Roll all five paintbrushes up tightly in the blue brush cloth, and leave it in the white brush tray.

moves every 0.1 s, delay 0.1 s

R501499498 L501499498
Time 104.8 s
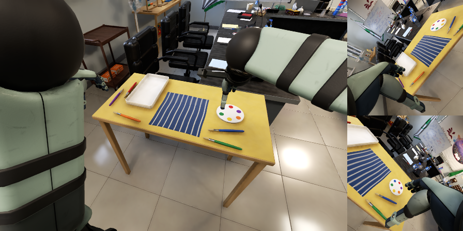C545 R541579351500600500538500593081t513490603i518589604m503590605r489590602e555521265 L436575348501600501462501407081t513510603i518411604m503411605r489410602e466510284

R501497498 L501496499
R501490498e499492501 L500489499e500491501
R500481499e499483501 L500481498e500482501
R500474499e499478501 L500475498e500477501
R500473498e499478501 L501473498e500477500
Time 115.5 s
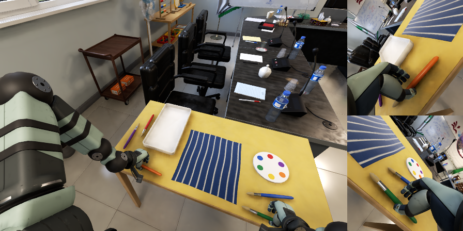C545 R584661283500600500543500590028t513519605i518560605m503560605r490560602e618563235 L464661334499600500454499411028t512481604i518441606m504441605r490440602e418550317

R500510499e502511498 L500510499
R500506499e501506500 L499508498i500498500
R500506499e500504501 L499509498
Re500504501 Li501498500
Rm500499500
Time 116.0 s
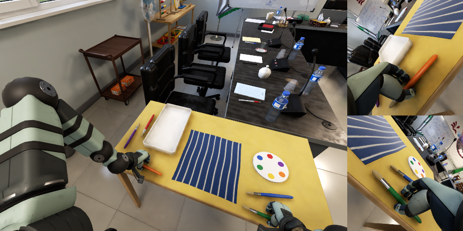C545 R584663284499600501543500590028t512520604i518560605m503560605r490560602e619567236 L465663336501600501455501411027t512480604i517442605m503441605r490440602e419554320

Lt501501501i501498501
Rt500500501i500499500m500499500r500498500 L498508498t501500501i501499501m500501501r500502500
R500503499t500501500 L498504498t501499500m500500501
R500500499t501507499i500497500m500498500r500495500 L499501498t501493499i500503500m500502500r500506500
R500500500500500499500t501512497i500493499m500497499 L499500498t501487497i500507499m500504499
R500499499t501514497i500493499m500496499r500496500 L499499497t501486497i500507499m500504499r500504500
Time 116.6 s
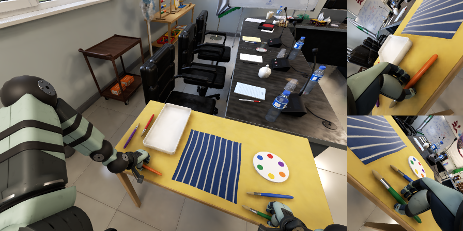C545 R584663284499600500543500590026t513520604i518559605m503559605r490558602e619566235 L465662335500600500454500411025t513479604i518442605m504441605r490442602e418552319

R499492497t501510497i500493498m500496499r500497500 L499493497i500507498m500504499r500503500
R499484498r500497500 L499484498t501493498i500506498m500504499r500503500
R499473500t500506499i500495499m500497500r500497500 L500474499r500504499
R501467502r500497499e494473500 L502468499r500503499
R505468512i499495499 L508471500t500492498i499506499m500502500
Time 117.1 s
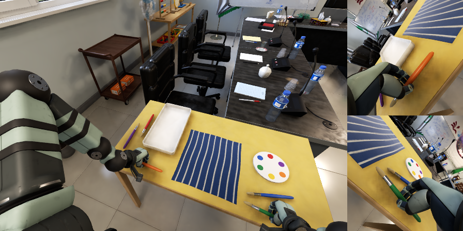C545 R584657283500600500543500590011t514530602i518554604m503554604r490553603e618561234 L464657334500600500454500411011t514470603i518447604m504447604r490447602e418546316

R511475525500499500500t500508498i499493499m500497500 L516479502500499500500
R518482543500498500500t500509497 L529490504m500502500r500501500
R523487555500497500500r500499500 L541498506500498500500t500491497i500507498m500503500
R525489562500497500500t500510497i500492498m500497499 L552503508t500490497
R524490562500498500500e489499528 L560504507501498500500i500508498m500503499
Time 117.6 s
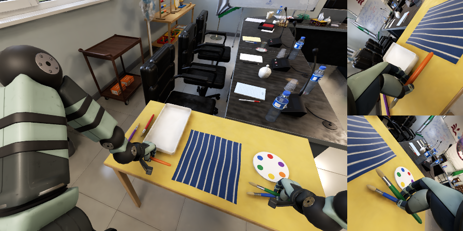C545 R591646300500600500541500591010t514530603i517553605m503553605r489552602e614551237 L476648336500600500455500410010t514470603i517447605m503447605r489448602e436535316

R523489560500498500500t500511497 L564504506501497500500m500503499
R521490554501497500500t500511496m500497499 L564503506500497500500
R516491542 L564503507500497499500t500489496m500504499
R509494526 L562503507500497499500
R504497512 L562503507501497499500
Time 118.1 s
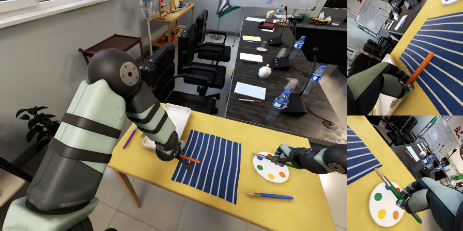C545 R602641328499600500537500593010t514530603i517553605m503552605r489552602e607551250 L507651339499600500459499409010t514470603i517448605m503448605r489448602e472538314

R501498503 L559503507
L550503505500498500500
L541502504500498500500e522519495
L527501503e513516499
L516501502e506512502
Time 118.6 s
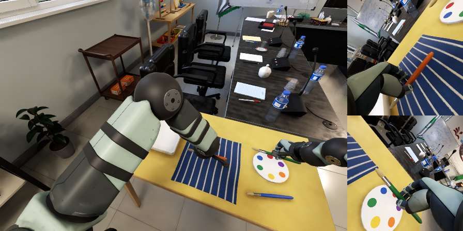C545 R604640332500600500537500593010t514530603i517553605m503552605r489552602e606551252 L536653341499600499463499407010t513470603i517448605m503448605r489448602e490546309

R498499500 L506500501e502507502
hold
Lt499488496
hold
hold
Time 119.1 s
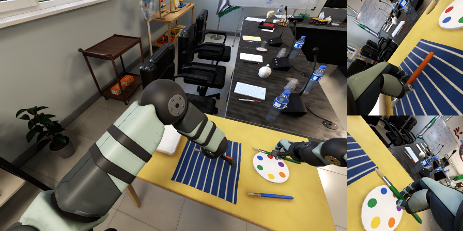C545 R604640332500600500537500593010t514530603i517553605m503552605r489552602e606551252 L541653342499600500463500407010t513470603i517448605m503448605r489448602e491549309

hold
L498500500
L497500501
Rt499512496m500496499
hold
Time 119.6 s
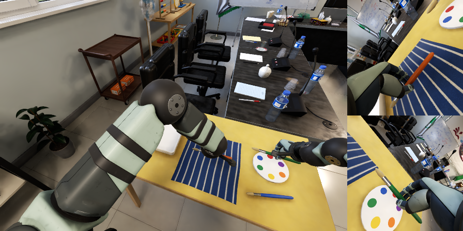C545 R604640332500600500537500593010t514530603i517553605m503552605r489552602e606551252 L540653343499600500463500407010t513470604i517448605m503448605r489448602e491549309

hold
L499501497
L498503494500501500500
L497507491500503500500
L497510491500504500500
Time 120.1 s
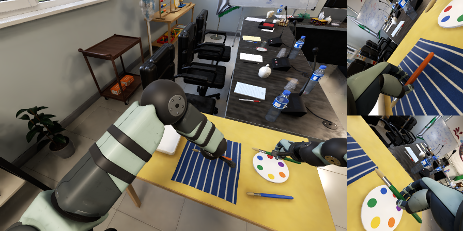C545 R604640332500600500537500593010t513530604i517553605m503552605r489552602e606551252 L540654341499600500462500408010t513470604i517448605m503448605r489448602e491549309

L497513492e498512507
L497514495500502500500e495517511
L498513498e497516509
L498509500
L499505499
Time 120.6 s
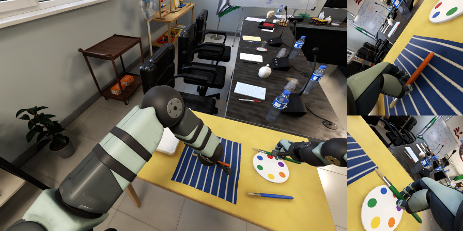C545 R604640332500600500537500593010t513530604i517553605m503552605r489552602e606551252 L540661339499600500458499409010t513470604i517448605m503448605r489448602e491555312

Lt499491497i500506499m500503499
Rr500500501 Lt500497499i500502500m500501500r500501500
Lt500501500i500499500m500499500r500499500
hold
Rr500497499 Lm500499500r500498500
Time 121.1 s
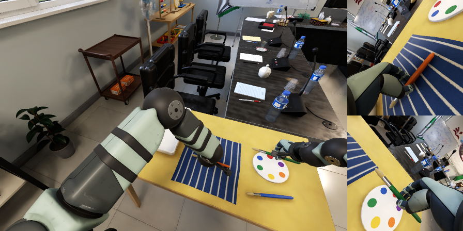C545 R604641332500600500537500593010t513530604i517553605m503552605r489553603e606551252 L540662338499600500458499409013t513472604i518446606m503447605r489448602e491556313

Lt500501500i500499500m500499500
Li500498500m500498500r500498500
Lt500501500m500499500
Lt500502500i500499500r500498500
Li500501500
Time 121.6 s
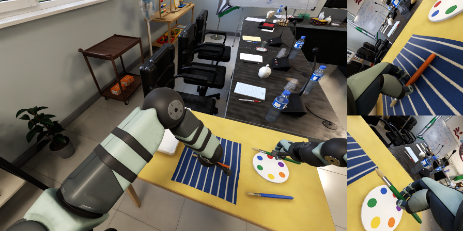C545 R604641332500600500537500593010t513530604i517553605m503552605r489552603e606551252 L540662338499600500458499409016t513473604i518444605m503445605r489445602e491556313

R498499499 L499498499t500503501i500501500
R493500501499499500500 L499493499
R486502503497499501500 L499486499
R473504506495500502500 L498478500t500501500
R461507510493500502500 L497474500t500501500i500499500m500499500
R449508514492500503500e472506535 L493476502500502499500t500505500i500495500m500495500r500496500
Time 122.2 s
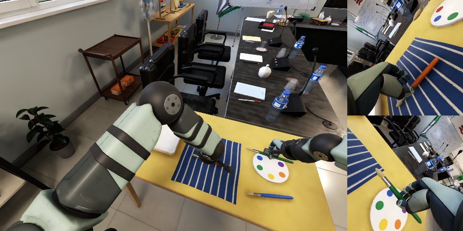C545 R596642334498600495536506593010t513530604i517553605m503552605r489552603e603551257 L539656339499600500458500409019t513476605i518445605m503445605r489444602e489552312

R442510515491500503500 L487482504500505499500
R439511515491500504500 L478491507500510500500
R438511516491500503500 L470497511500514500500
R440511515491500503500 L460501515500517500500
R441511515491500504500 L452501517499520500500
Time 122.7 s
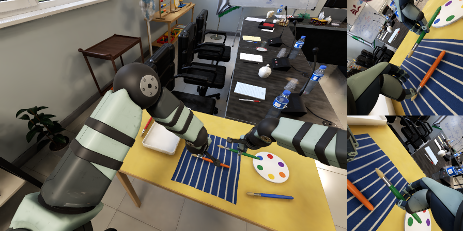C545 R567648342492597479535522591010t513530604i517553605m503552605r489552603e585554275 L530650343500600500444500417028t512481605i518440605m503440606r489440602e479544315

R447510513491500504500t500513495m501496498r500499500 L444501520499523500500
R455508511492500503500 L440501522500524500500
R468505508495500502500 L439501522500524500500
R481503504497500501500 L440500522500524500500e444510504
R493501501 L439500523500524500500
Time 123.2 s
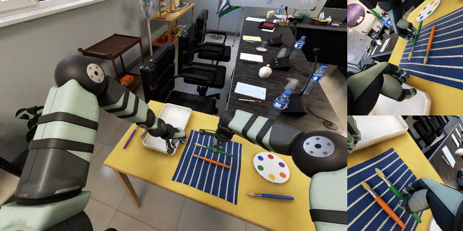C545 R545652347487593466534536587010t513530603i517553605m504552605r489552603e565562286 L501650354500600500416500445028t512481605i518440605m503440606r489440602e450543321

R499500499 L440501522500524500500
L440501522500524500500
R501499498500500501500 L439501522500524500500
L440500522500524500500
L440500522499524500500
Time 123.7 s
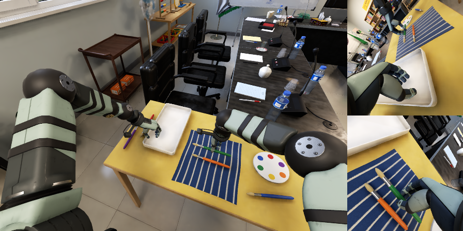C545 R543652348486593465534537586010t513530603i517553605m504552605r489552603e562563287 L470651368500600500401500485028t512481605i518440605m503440606r489440602e429550321

L447500520499522501500
L454500517500520501500
L462499513500517501500
L470499510500514500500
L480498506500509500500
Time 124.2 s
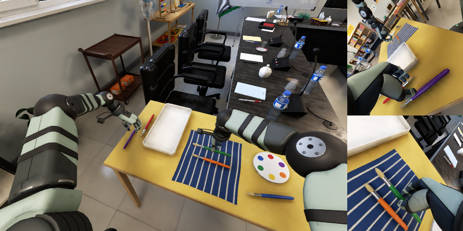C545 R543652347486593465534537586010t513530603i517553605m504552605r489552603e563563287 L445652378500600500402500521028t512481605i518440605m503440606r489440602e422569323

L488498502500505500500
L495498500
hold
hold
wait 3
R501499498 L503498496
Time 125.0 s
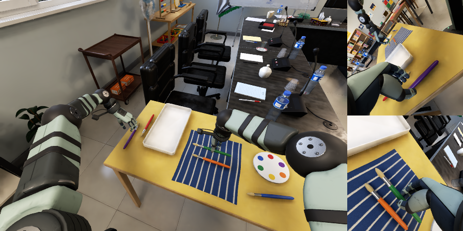C545 R543652348486593465534537586010t513530603i517553605m504552605r489552603e563563287 L440652380500600500404500527028t512481605i518440605m503440606r489440602e421577323

L504497495
hold
R501499498
hold
hold
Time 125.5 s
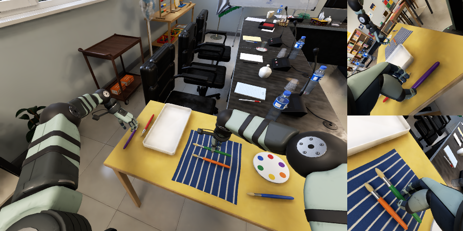C545 R544652347486593465534537586010t513530603i517553605m504552605r489552603e563563287 L441651379500600500404500527028t512481605i518440605m503440606r489440602e421576323

R501501496 L502501499500501500500
R502503493500499500500 L505505499
R503507491501498501500 L508511499500502501500
R504510490501498501500 L508515499501502501500
R503513492 L506518499
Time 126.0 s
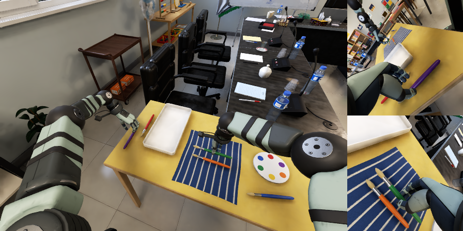C545 R544655345486593466532537587010t513530603i517553605m504552605r489552603e565563286 L443655380500600499404500529028t512481605i518440605m503440606r489440602e422579324

R501514495500499501500 L503518499
R500511497e501514502 L501514498
R501508498 L501509497
hold
R501501498t501510497i500494499m500497499 L501500498500501500500t500497500i500502500m500502500r500502500
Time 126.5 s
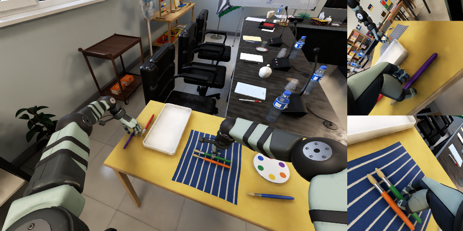C545 R545660344486593465530538588010t513530603i517553605m504552605r489552603e568567286 L444663380500600500404500530028t512481605i518440605m503440606r489440602e425586324

Rt500503499i500498500m500499500r500499500 L501498498t500493500i500505500m500505500r500506500
Rt500499500i500500499m500501500r500501500 Li500505500m500506500
Ri500501500 Lt500495500i500506500m500506500r500506500
Ri500501500m500501500r500502500 Lt500495500i500506500m500506500r500506500
Rt500499500i500501500m500501500r500502500 Lt500495500i500506500m500506500r500506500
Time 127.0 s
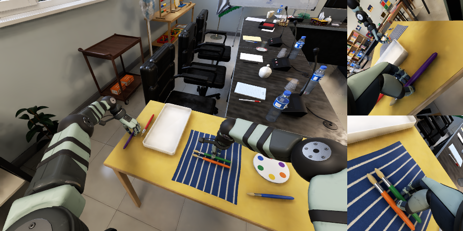C545 R545661344486593465530537588013t513528604i517554606m504554605r489553603e568567286 L444663380500600500405500530015t513474605i518447606m503447606r489447603e425588324

Ri500501500m500501500 Lt500497500i500506500m500506500r500506500
Lt500495498i500502499m500501499r500505500
Rt500498500r500501500 Lt501489496i500504498m501501498r500502499
Rt500497500r500502499 Lt501483494i500506497m501502498r501503499
Li499508497
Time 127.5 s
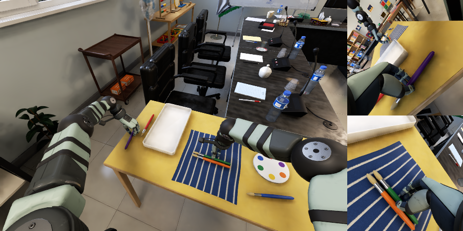C545 R545661344486593465530537588016t513527604i517555606m504555605r489555603e568567286 L444663380500600500405500530011t513472605i518449606m503450605r489452603e425588324

Rt500498501r501500499 Li499509497m500504499
R501498499
R501493499t500499501
R501487498
R501479498
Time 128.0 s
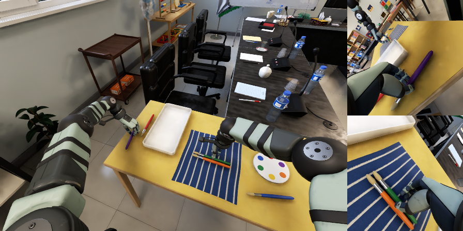C545 R545659344486593465530537588018t513524605i517555606m504555605r490556602e568567286 L444663380500600500405500530010t513472604i517449605m503450605r490452603e425588324

R502473497501500500500t500499500m500501500 L501497497
R509475490502499499500t500496500i500504500m500504500r500504500 L501491497
R520482482504497499500t500495500m500505500 L501483497
R534492471507495498500 L502473497
R544499462510494498500 L504467497500499500500
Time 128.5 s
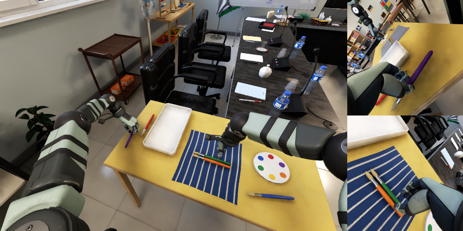C545 R550648339488594469528533590026t513520605i517559606m504559605r490559602e575557282 L444659380500600499405500530010t514472604i517449605m503450605r490452603e425584324

R551503455511493497500 L509470496500496501500
R554503453511493497500e557497453 L516478493500493502500
R554504452511493497500e556503445 L526489490499489503500
R554504452510493497500e553508437 L537496488498484504500
R550504455510493497500 L548500485497479505500
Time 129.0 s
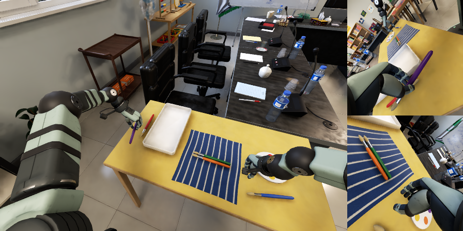C545 R576650317496599487518513597028t513519605i517559606m504560605r490560602e603553260 L452648378497600498402497518010t514472604i517449605m503450605r490452603e425567324

R544503461509493498500 L556501483497476506500e529465499
R531502471507495498500 L562502480497474507500t499486495i500509497r500503498
R519501482505497498500 L566502479498474507500
R508500492 L567502480498474507500
R503500497 L567503481497474507500
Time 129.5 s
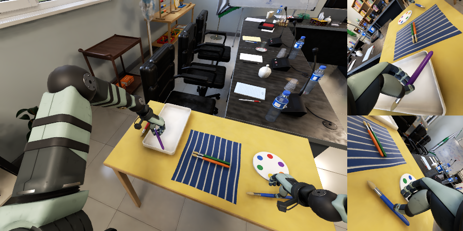C545 R592652303500600500510500600028t513519605i517559606m504560605r490560602e618560230 L482649368487599489404485475010t513472604i517449605m503450605r489453602e440549324

L569503481497473506500
L567502480497474506500
R499499499 L567501479497474506500
L566501479497473507500t498486495r500502499
L562501482498473506500
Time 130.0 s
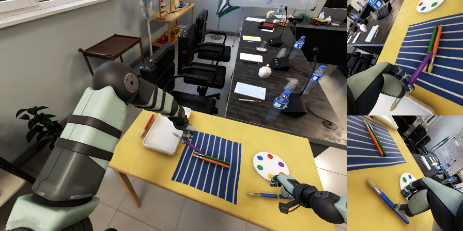C545 R593652302500600500510500600028t513519605i517559606m504560605r490560602e618560228 L517651357483596476428472436010t513472604i517449605m503450605r489453602e466545320

L556502484498475506500
L545501486498479505500
L534501488498483504500
L522500492499488502500
L513500496499493501500
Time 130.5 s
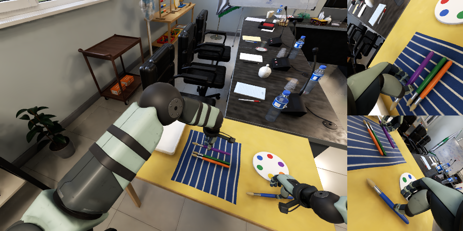C545 R593652302500600500510500600028t513519605i517559606m504560605r490560602e618560229 L541652349485593466460463416010t513472604i517449605m503450605r489452602e490553312

L505499498
L500499499500499500500
hold
hold
hold
hold
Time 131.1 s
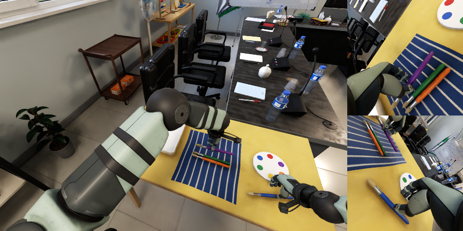C545 R593652302500600500510500600028t513519605i517559606m504560605r490560602e618560229 L544652348486593465464462414010t513472604i517449605m503450605r489452602e493555311

L498499500
R498499500 L497500501
L496500501
R498499500
hold
hold
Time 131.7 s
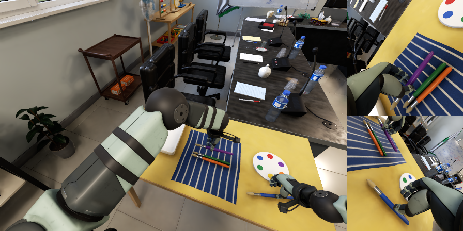C545 R592652302500600500510500600028t513519605i517559606m504560605r490560602e618560229 L543652348486593465464462414010t513472604i517449605m503450605r489452602e493555311

R500502499 L498501499500502499500
R500505498 L498504498499504499500
R501512498500501500500 L497509498499506498500
R501517498 L496513498499507497500
R501520498500501500500 L496515499
R500519499 L497514499500502499500
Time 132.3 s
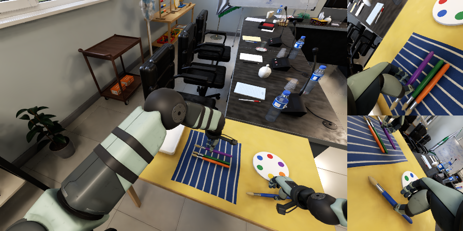C545 R593657302500600500510500599028t513519605i517559606m504560605r490560602e618562230 L542656348485593465457462418010t513472604i517449605m503450605r489452602e491557313

R499514499 L499510499
R499508500t500505500i500497500m500498500r500498500 L499506499t499490497i500507498m500502499r501502499
Rt500508500i500494500m500495500r500495500 Lt500497499i500502499m500501499r500501500
Ri500493500 Lt500501500i500499500m500499500r500499500
R499500499t500507499i500493499m500495500r500495500
